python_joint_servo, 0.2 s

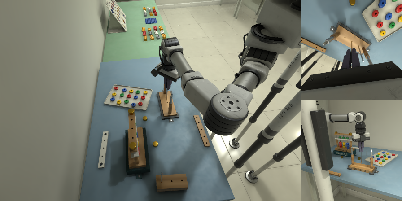R joints -51 93 86 134 85 90 51, 570 -99 952, 0 0 -100, 71 -71 0, 4. Torso joints 667. Base. Camera 706 490 1521, -5 -66 -75, -99 12 -4
arm.servo_j([-0.885, 1.630, 1.507, 2.344, 1.486, 1.572, 0.896])
arm.gripper.move(0.004)
torso.move(0.667)
base.move(0.000, 0.000, 0.000)

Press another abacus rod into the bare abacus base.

arm.servo_j([-0.874, 1.614, 1.540, 2.358, 1.516, 1.554, 0.873])
arm.gripper.move(0.000)
